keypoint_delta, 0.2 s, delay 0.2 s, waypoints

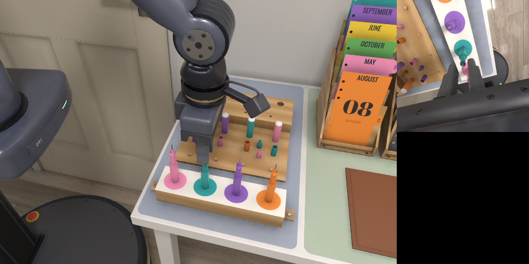R 5 406 381, 0 100 0, -26 0 -97, 19. Base. Camera 537, -1 69 73, 100 2 0

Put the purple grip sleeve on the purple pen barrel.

R501465500499501504497500495 B499500500
